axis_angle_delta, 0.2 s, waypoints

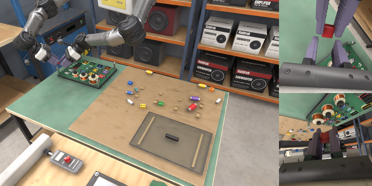R 574 -7 178, -53 31 -79, -50 -86 0, 19. L 538 13 154, 68 -40 -61, -50 -87 0, 32. Base. Camera 1029 918 744, -60 -46 -66, -60 80 0

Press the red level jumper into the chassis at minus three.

right position: -0.7 -1.8 2.0; rotation: -0.34 -0.61 0.72 3.7; gripper: 0.0
left position: -1.9 1.9 1.9; rotation: -0.15 -0.40 0.90 0.1
base: 0.0 0.0 0.0
